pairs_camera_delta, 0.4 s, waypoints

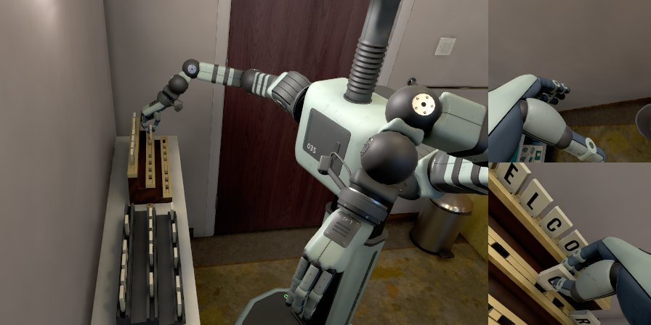R -347 -124 1418, -13 84 53, -97 0 -24, 3, tips 13 31 104, 20 47 105, 6 47 105, -9 36 47. L 99 169 541, -10 83 55, 66 -36 66, 81, tips 13 10 103, 18 -89 104, 3 -89 105, -11 -90 102. Base. Camera 862, 10 -83 -55

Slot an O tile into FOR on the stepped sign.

R: position x=-18 y=-24 z=+47 rotation rx=+0.3 ry=+0.1 rz=+0.1 grip=-3 thumb thumb_x=+1 thumb_y=+11 thumb_z=-4 index index_x=-2 index_y=-6 index_z=-3 middle middle_x=-1 middle_y=-5 middle_z=-2 ring ring_x=+0 ring_y=+0 ring_z=+0 | L: position x=+0 y=+0 z=+0 | base forward=+0 left=+0 turn_left=+0.0
